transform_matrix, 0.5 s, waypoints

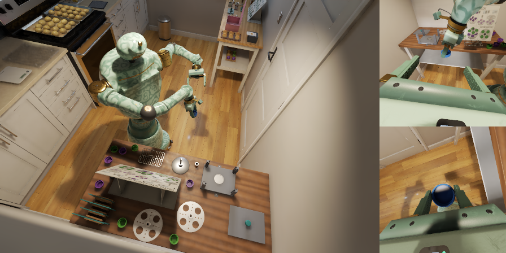R 433 199 161, 31 16 -94, 46 -89 0, 53. L 311 336 259, 66 -66 -34, -75 -61 -27, 110. Base. Camera 911 -439 1164, -35 44 -83, 71 70 7
right matrix: 0.834 0.457 0.308 0.433 0.430 -0.889 0.156 0.199 0.345 0.003 -0.939 0.161; gripper: 0.053
left matrix: 0.033 -0.748 0.663 0.311 -0.434 -0.609 -0.664 0.336 0.901 -0.266 -0.344 0.259; gripper: 0.110
base: 0.000 0.000 0.000

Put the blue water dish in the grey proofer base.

right matrix: 0.835 0.457 0.307 0.434 0.430 -0.889 0.155 0.199 0.344 0.002 -0.939 0.161; gripper: 0.043
left matrix: 0.034 -0.747 0.663 0.312 -0.434 -0.609 -0.664 0.336 0.900 -0.266 -0.345 0.259
base: 0.086 0.079 -0.209
